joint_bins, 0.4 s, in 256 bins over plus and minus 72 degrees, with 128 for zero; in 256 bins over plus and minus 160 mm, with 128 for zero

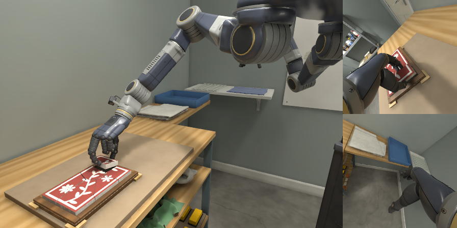R joints 43 62 -25 100 39 -114 8, 508 -326 1177, 0 0 -100, 100 0 0, 96, tips 15 -12 123, 21 106 124, 4 106 125, -13 107 122, -28 104 102. L joints -4 100 137 90 -5 24 -75, 368 516 932, -7 14 -99, 33 -93 -15, 38, tips 15 -20 124, 24 -73 125, 6 -72 125, -10 -43 56, -22 -42 51. Torso joints 656. Base. Camera -235 653 1253, 81 -51 -29, -54 -84 0

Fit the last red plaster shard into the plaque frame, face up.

128 128 128 128 128 128 128 255 128 128 128 128 128 128 128 128 128 128 128 128 128 128 128 128 125 128 127 129 127 129 61 128 128 128 128 128 128 128 128 128 128 128 128 128 128 128 128 128 128 128
